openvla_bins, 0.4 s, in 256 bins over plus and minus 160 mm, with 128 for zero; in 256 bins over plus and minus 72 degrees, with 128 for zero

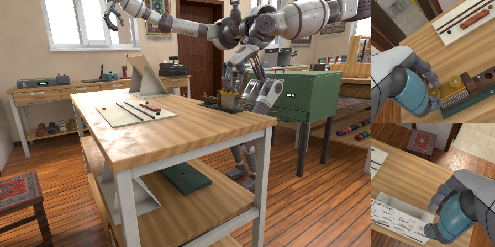R -473 -694 1472, 58 76 27, -71 64 -28, 30, tips 21 33 153, 30 83 154, 6 83 154. L 201 -149 855, 4 95 32, 85 -20 48, 15, tips 22 -40 153, 35 -77 155, 8 -75 153. Camera 1034, -4 -96 -29

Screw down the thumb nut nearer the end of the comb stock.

128 128 128 128 128 128 63 128 128 128 128 128 128 128 128 128 127 128 127 131 171 142 4 127 131 129 128 127 128 129 127 129
